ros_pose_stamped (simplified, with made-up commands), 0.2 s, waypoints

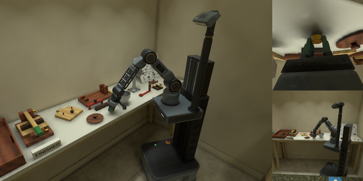R 554 -50 30, 30 -20 -93, 60 80 2, 27. Base. Camera 674 1051 745, -25 -86 -44, -96 28 2
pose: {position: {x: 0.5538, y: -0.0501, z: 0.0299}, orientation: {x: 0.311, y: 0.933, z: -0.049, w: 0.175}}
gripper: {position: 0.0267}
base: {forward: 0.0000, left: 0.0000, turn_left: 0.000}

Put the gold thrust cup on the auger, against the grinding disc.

pose: {position: {x: 0.5477, y: -0.0553, z: 0.0593}, orientation: {x: 0.349, y: 0.923, z: -0.017, w: 0.163}}
gripper: {position: 0.0001}
